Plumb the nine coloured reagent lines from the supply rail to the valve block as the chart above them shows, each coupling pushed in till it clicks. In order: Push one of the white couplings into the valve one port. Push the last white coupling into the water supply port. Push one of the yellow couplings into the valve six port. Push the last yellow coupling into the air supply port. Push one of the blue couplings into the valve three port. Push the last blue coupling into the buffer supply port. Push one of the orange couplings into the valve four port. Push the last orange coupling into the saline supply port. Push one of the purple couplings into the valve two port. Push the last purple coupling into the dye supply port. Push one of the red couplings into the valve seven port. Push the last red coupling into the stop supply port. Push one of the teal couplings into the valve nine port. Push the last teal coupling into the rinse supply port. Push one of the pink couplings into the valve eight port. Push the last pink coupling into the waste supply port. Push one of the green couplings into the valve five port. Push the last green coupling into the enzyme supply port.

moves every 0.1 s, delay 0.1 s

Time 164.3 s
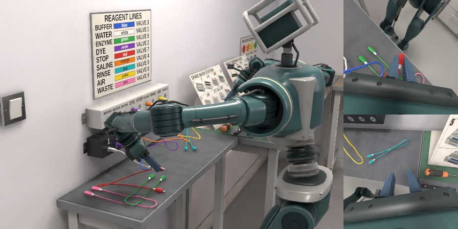C516 R563623748443582507511500599030e668589734 L492645604563576514522500402012e498584536

L515483533501472499500
L515484532501472499500
L515485532500472499500
L514486532500472499500
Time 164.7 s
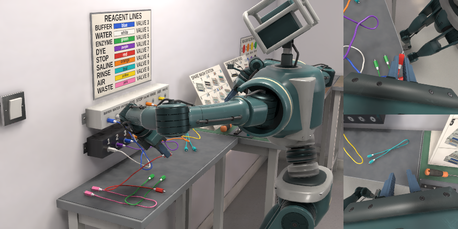C516 R563623748443582507511500599030e668590734 L499638618552576539560500420012e502582530

L515487532501473499500e504491496
L515488532501473500500
L515490533500472500500
L515491532499472499500
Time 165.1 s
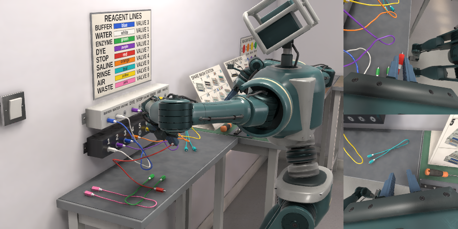C516 R563623748443582507511500599030e668590734 L506633633531576557588500452012e504578528

L514493529499476498500e492474518
L512494526500479498500
L512495523499480498500
L512497522498480498500e489490530
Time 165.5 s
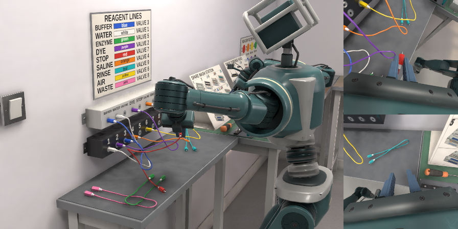C516 R563623748443582507511500599030e668590734 L511630645510576564599499486012e500568536

L511498523498480499500e485505531
L511499524498479500500e483513538
L512499528499475500500e485509555
L513499531500472501500
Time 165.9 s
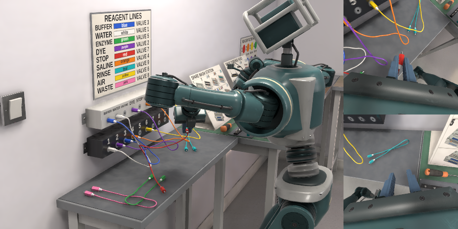C516 R563623748443582507511500599030e668589734 L517629656490578562598498518012e494568551

L514499532500472502500
L514500532501472501500
L514502532502472501500
L513503532501472502500e521502574
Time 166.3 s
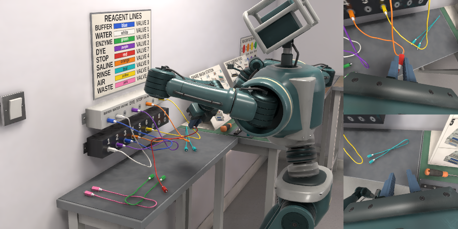C516 R563623748444582507511500599030e668589734 L523628671464577553582499558012e492568583

L513504532501473501500e527503567
L509505530501476501500e528506555
L499507528501480501500
L487508526500486500500
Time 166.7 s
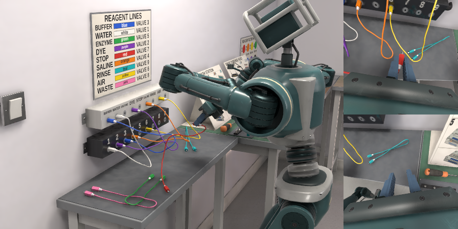C516 R563623748443582507511500599030e668589734 L527630685444575535553500585012e502570613

L475510524500492500500
L466510523501496500500
L460510521e497505497
L458510520
